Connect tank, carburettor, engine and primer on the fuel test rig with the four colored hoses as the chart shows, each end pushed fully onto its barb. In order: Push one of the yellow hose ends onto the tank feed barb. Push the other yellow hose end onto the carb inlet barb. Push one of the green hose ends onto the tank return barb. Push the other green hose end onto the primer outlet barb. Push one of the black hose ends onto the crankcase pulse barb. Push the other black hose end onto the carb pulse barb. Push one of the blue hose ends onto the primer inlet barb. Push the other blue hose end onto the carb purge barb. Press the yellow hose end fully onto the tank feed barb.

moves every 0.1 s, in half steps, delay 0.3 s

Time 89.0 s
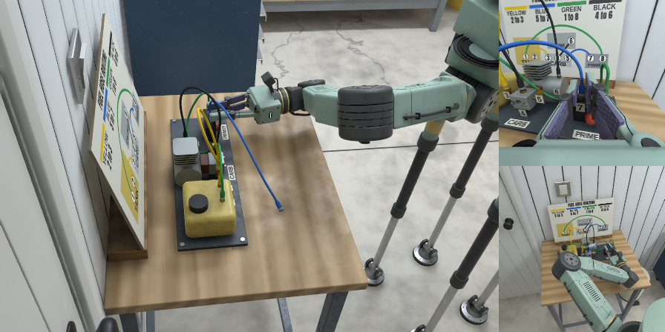C544 R492688485405502468468501595019e561638429

R503498501
R513498502500502500500
R522496504500506500506
R529494498503520501500e537498458
R528496492503534501500e571506417
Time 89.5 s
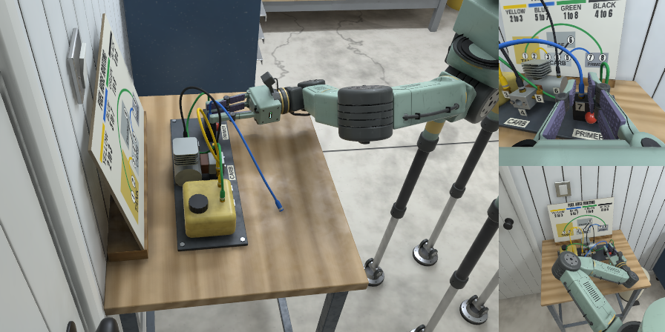C544 R493688485405502468468501595020e561638428

R519498481501542502500e599510397
R507500476498544501500e618508399
R505502470496546497500e637506405
R507502467494546497500e640494423
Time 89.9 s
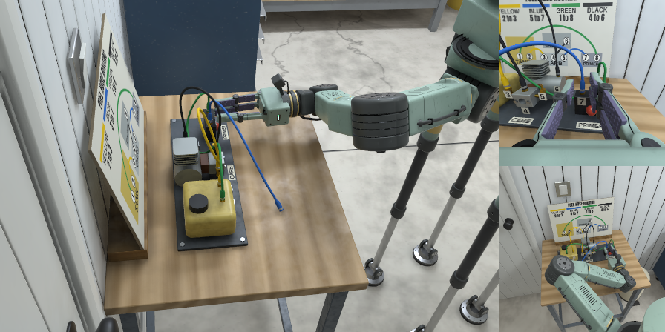C544 R498687484401502485485500599026e574639414

R514502463492546493500e644492439
R525506457489544488500e647488453
R541504449490538481500
R557504445489534474500
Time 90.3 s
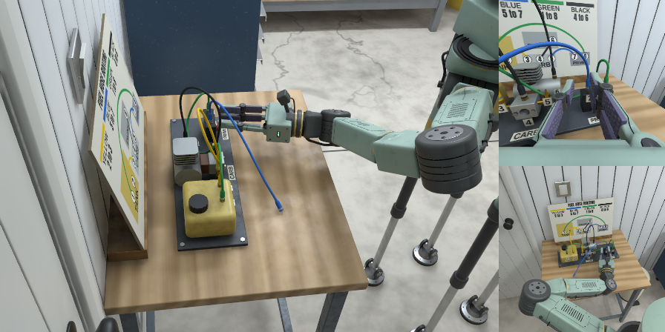C544 R500687478401504516517503599026e602638398

R571504442488528468500
R579506435487522464500
R579506431487520462500
R571506428487520464500
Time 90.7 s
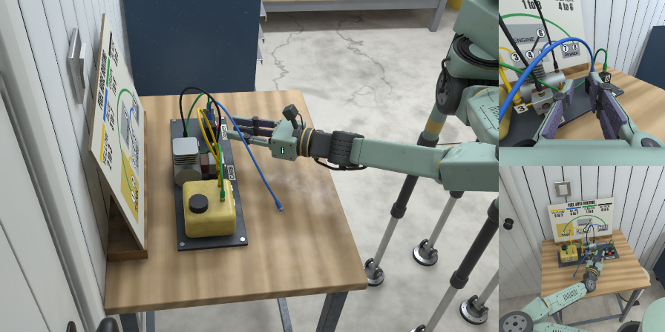C544 R509688468411521540542505591026e632632395

R560506421487522464500
R550506410486526465500
R535508404485528467500
R522512405485530467500
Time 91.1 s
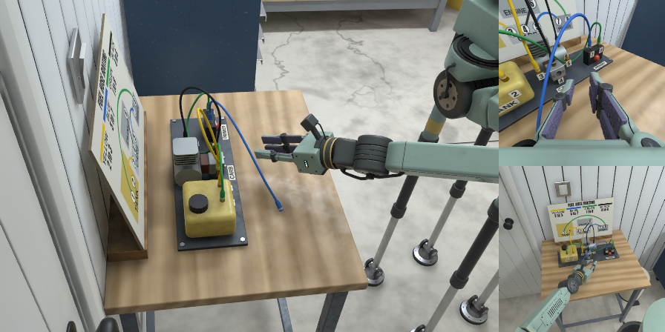C544 R525689453426547549555500583026e654636397

R509516418487526471500
R498516437489522479500
R492516464491514487500
R491516482494508492500
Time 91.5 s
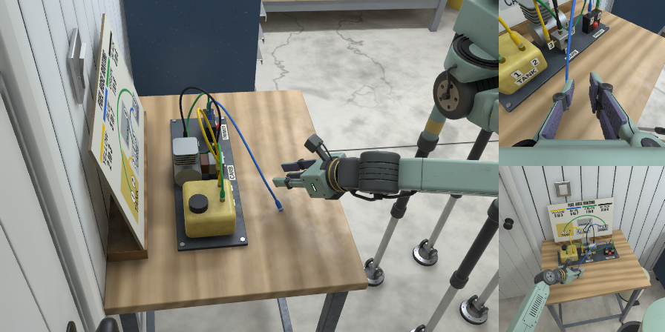C544 R532691433451568555570493571026e651638395

R495510496497502495500
R497504499
hold
hold
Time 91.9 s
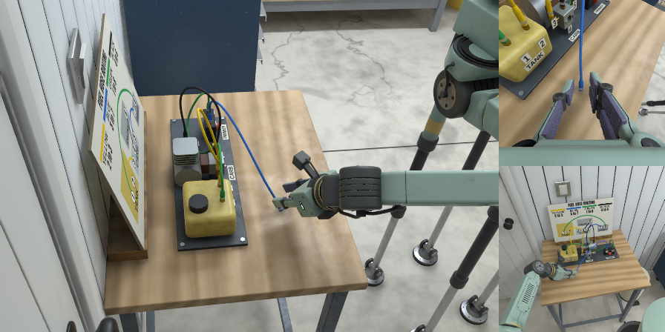C544 R531695427462574556576490564026e644638394

hold
R497508506
R493518513500502500500
R491524516
R489524517
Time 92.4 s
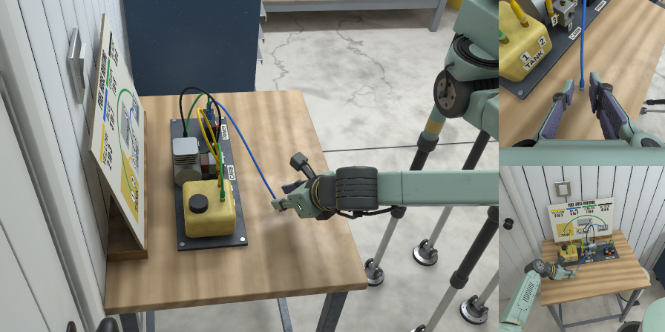C544 R531695427463575555576490565026e643638394

R491518514498500501500
R493512508
R497506504
hold
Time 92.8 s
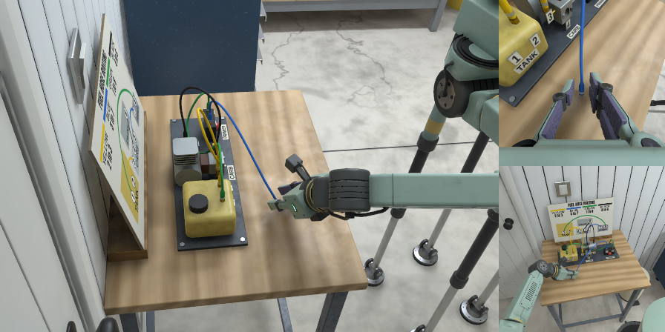C544 R529700430463575556576490564026e640640393

hold
R500500500500500500474
hold
hold
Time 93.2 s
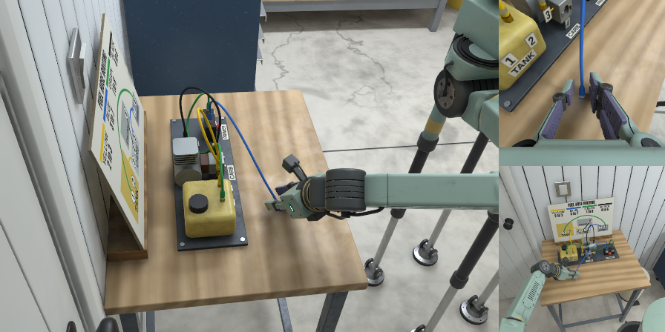C544 R528701431463575555576491564026e640640393

hold
hold
hold
hold
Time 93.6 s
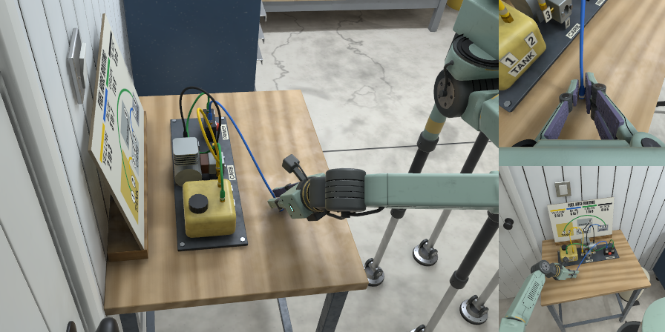C544 R528701431463575555576490564009e640640393

hold
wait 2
R500488500500498500500
R499472503502494504500
R491462518506484515500
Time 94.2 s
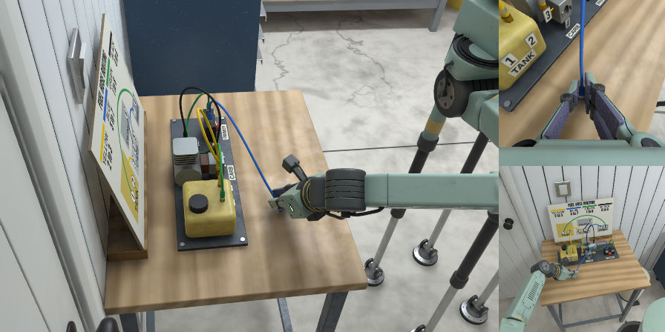C544 R528701431463575555576490564009e640640393

R479462536511474526500
R466470552513466534500e540498508
R457478559515464537500e523488508
R451480565518466538500e500484504
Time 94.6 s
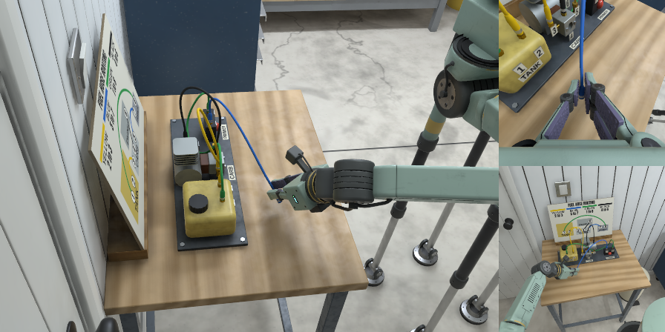C544 R526694435450568553569495572009e646639394

R446480565518470538500
R438476567522474541500
R434472567524476541500
R436468559524472537500e395480503
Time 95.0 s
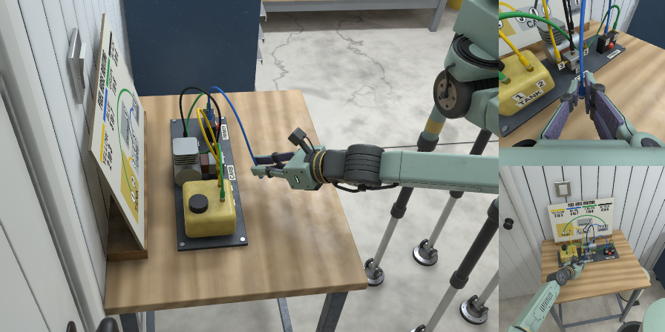C544 R516690448423545544550502586009e645634395

R446468547520466530500e395488506
R459470533515456524500e396502508
R471478522508450516500e396518510
R482486512502448508500e395528515
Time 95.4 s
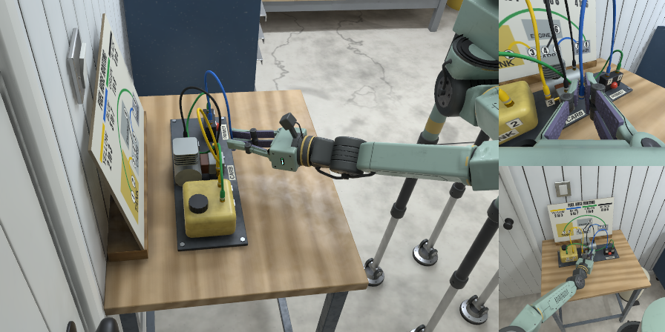C544 R502683460407516532532498595009e626631396

R487492509499448503500e388526523
R489498506496454502500e392520530
R490504503496462500500
R491508500497474499500
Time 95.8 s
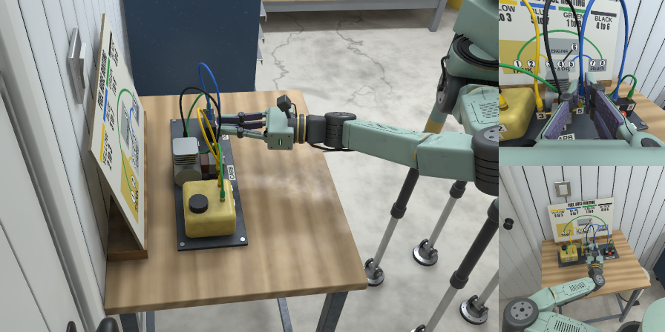C544 R498679464400507497497496600009e605635398

R491510500497486499500
R493508499
R497504499500498500500
hold
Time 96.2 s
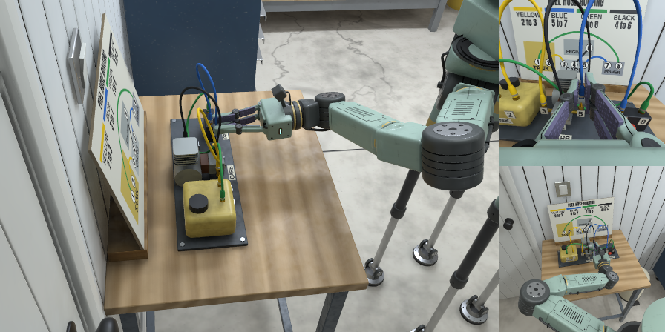C544 R496680464403507478478498597009e590638403

hold
hold
R498506501
R498512501
R500514500
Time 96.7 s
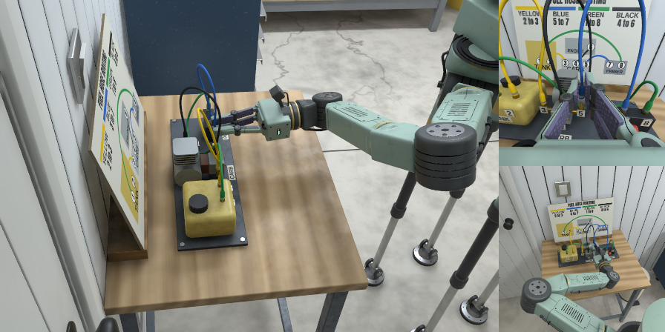C544 R496681464403507477477498597009e590639403

R502512499
R500512500
R500512500
R500512500499500498500
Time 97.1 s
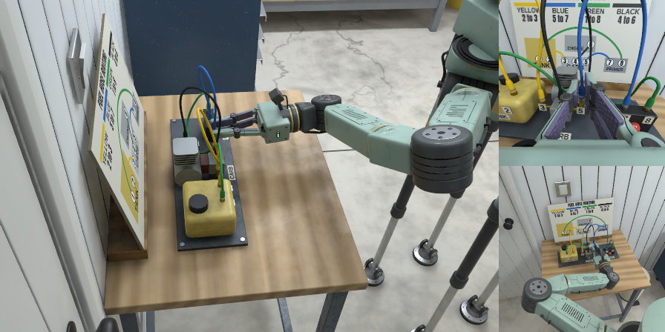C544 R496683464403507477477498597009e589641403

R500512500
hold
hold
R500508500
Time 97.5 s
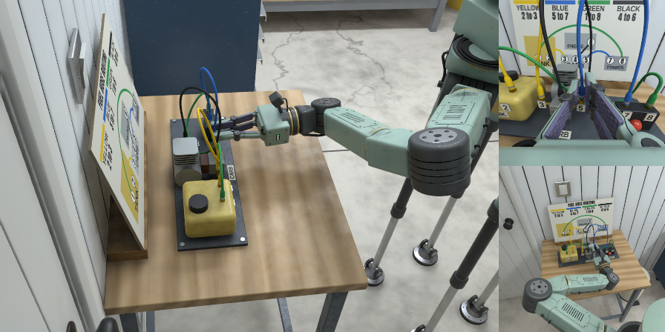C544 R496685464403506477477498597009e588642403

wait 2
R500516500
R500522500
R500526500
R500524500
hold
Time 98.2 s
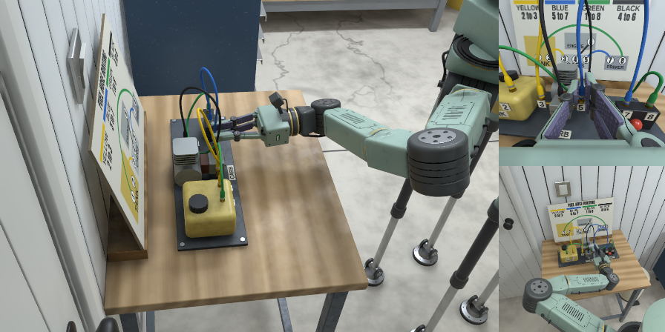C544 R496685464403505477477498597009e587643403

hold
R500512500
R500506500
R500504500
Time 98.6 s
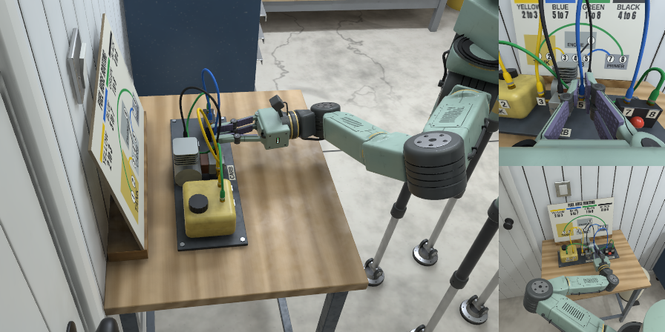C544 R496687464403505477477498597009e587644403

hold
hold
R500504500499500498514
R500504500499500498511
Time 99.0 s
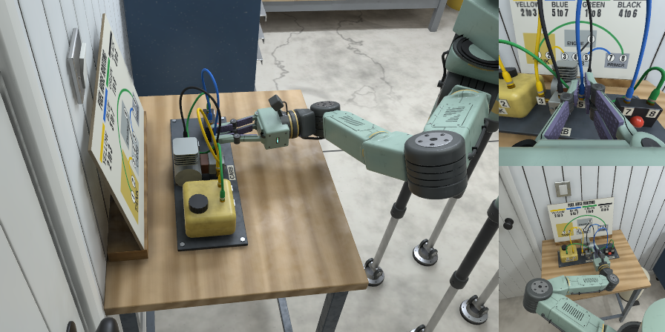C544 R496687464403506477477498597009e587644403

hold
hold
hold
hold
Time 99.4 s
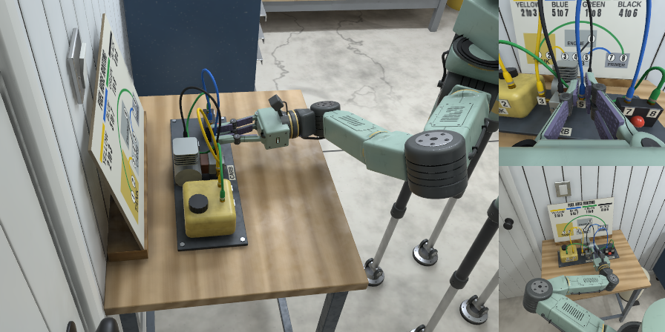C544 R496687464403506477476499597017e587643403

R505498502
R518496504502498499500
R529490507504490495500
R538484512505480488500
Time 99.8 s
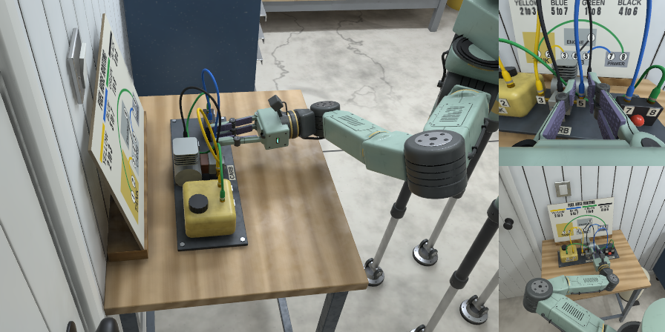C544 R496687464403507477477499597020e587643403

R532478510509470482520
R516476505512462476500e444502539
R505474504515462469500e447500537
R504468507516470467500e464474535
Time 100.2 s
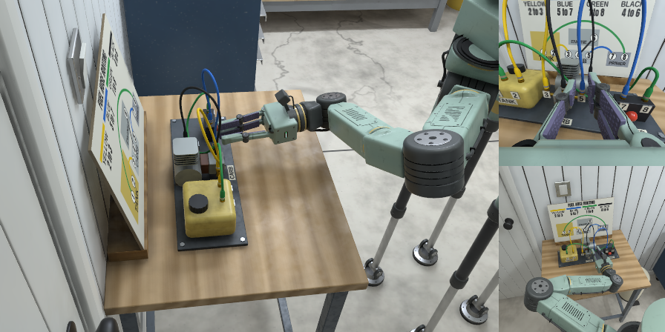C544 R502685466406513468467497594020e583644406

R516460509514486467500e497458515
R533446514513504466500e529458491
R540446515513514468500
R538448512514512475500
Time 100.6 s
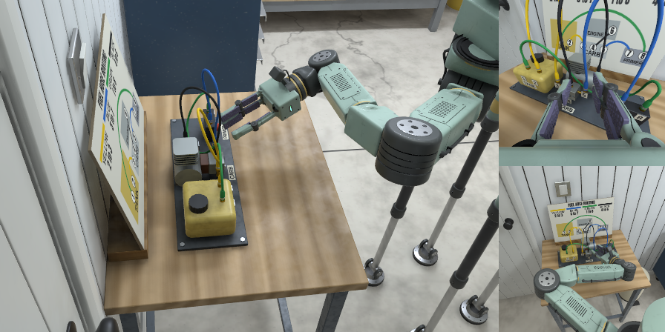C544 R504679467421537450446497584040e577639412

R527460508513506482500e525490487
R515474503510502488500e517482498
R507488501505498493500e509482500
R503496501503498496500e503490501
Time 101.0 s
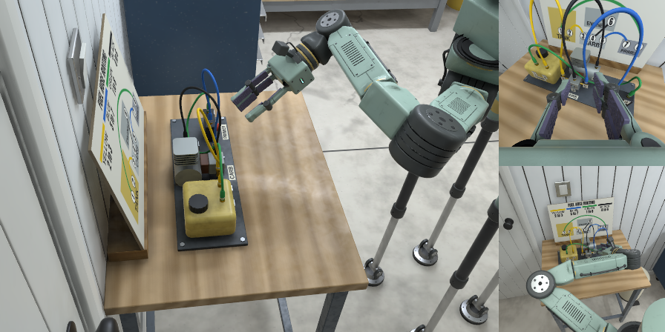C544 R512668470428557461452500588040e584635408

hold
hold
hold
hold
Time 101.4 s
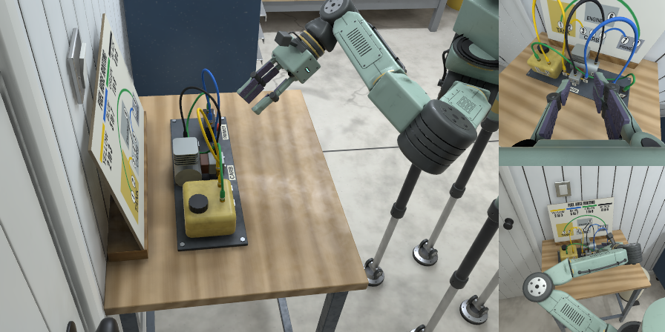C544 R514665470431562463451499587040e585633408

R502506487497498504480
R501512472494496506500
R498524449489494508500
R492534430483492511500
R482544410481494515500
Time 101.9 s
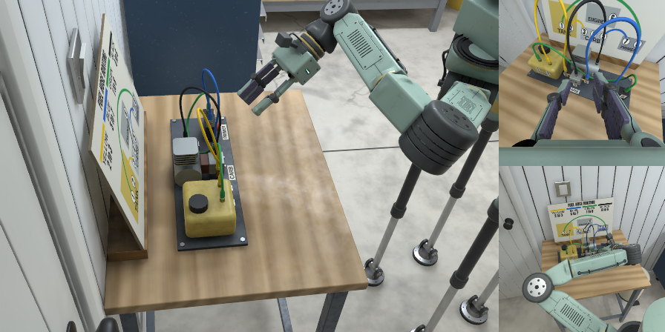C544 R514666468430560460450500587033e587633407

R473544403482500517500
R473542403482508521500e580524460
R478538412484518525500e600530458
R488530430486530530500e622542458
